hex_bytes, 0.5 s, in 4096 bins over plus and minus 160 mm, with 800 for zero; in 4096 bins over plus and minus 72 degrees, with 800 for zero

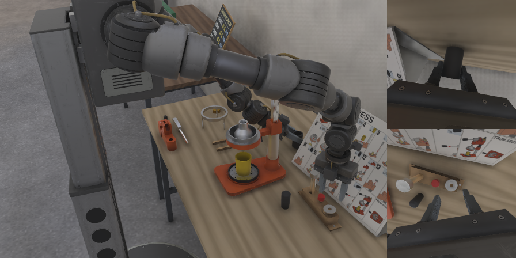R 362 854 927, 0 100 0, 74 0 -67, 52. L 352 928 1330, 82 57 -4, 5 0 100, 37. Base. Camera 973, -4 54 84, 100 6 0

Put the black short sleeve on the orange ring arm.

80080080080080080087C6F4805743800800800C0C800800800
